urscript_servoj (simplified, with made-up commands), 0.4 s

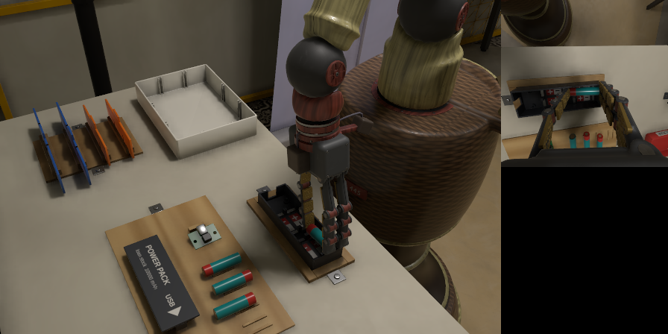R joints -9 -1 38 108 18 32 8, 475 114 46, 4 17 -98, 24 95 18, 64. Torso joints 129. Camera 951 455 650, -53 -56 -64, -73 69 -1
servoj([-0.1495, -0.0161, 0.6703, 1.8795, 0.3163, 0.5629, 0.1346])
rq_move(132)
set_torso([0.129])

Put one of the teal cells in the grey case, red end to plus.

servoj([-0.1503, -0.0138, 0.6702, 1.8780, 0.3145, 0.5630, 0.1369])
rq_move(104)
